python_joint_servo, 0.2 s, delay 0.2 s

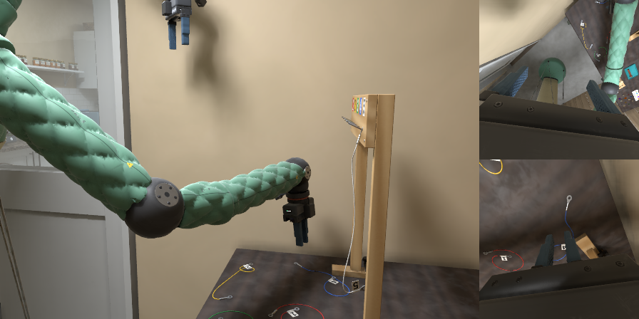R joints 42 20 -39 67 32 -90 89, 930 -242 102, 9 -8 -99, 90 42 4, 20. L joints 151 16 -137 113 144 -59 55, 642 11 686, 0 0 -100, 0 -100 0, 110. Torso joints 931. Camera 275 -1116 522, 45 88 -16, 89 -45 0
right.servo_j([0.733, 0.355, -0.682, 1.175, 0.559, -1.577, 1.556])
right.gripper.move(0.020)
left.servo_j([2.630, 0.275, -2.398, 1.964, 2.506, -1.035, 0.963])
left.gripper.move(0.110)
torso.move(0.931)

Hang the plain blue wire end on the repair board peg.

right.servo_j([0.753, 0.232, -0.589, 0.972, 0.529, -1.550, 1.872])
left.servo_j([2.631, 0.275, -2.398, 1.965, 2.506, -1.034, 0.965])
